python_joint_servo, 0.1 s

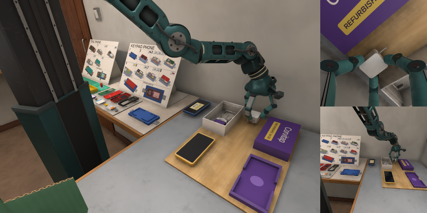R joints -31 38 44 -28 -51 -133, 572 247 896, 0 0 -100, -100 7 0, 42, tips 0 -29 152, 26 15 153, -25 15 152. Torso joints 811. Base. Camera 419 -413 1276, -30 82 -48, 95 30 -7
arm.servo_j([-0.540, 0.661, 0.773, -0.495, -0.898, -2.323])
arm.gripper.move(0.042)
arm.move_thumb(0.000, -0.029, 0.152)
arm.move_index(0.026, 0.015, 0.153)
arm.move_middle(-0.025, 0.015, 0.152)
torso.move(0.811)
base.move(0.000, 0.000, 0.000)

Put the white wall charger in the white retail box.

arm.servo_j([-0.550, 0.559, 1.082, -0.433, -1.057, -2.406])
arm.gripper.move(0.027)
arm.move_thumb(0.000, -0.023, 0.150)
arm.move_index(0.018, 0.010, 0.150)
arm.move_middle(-0.017, 0.010, 0.149)
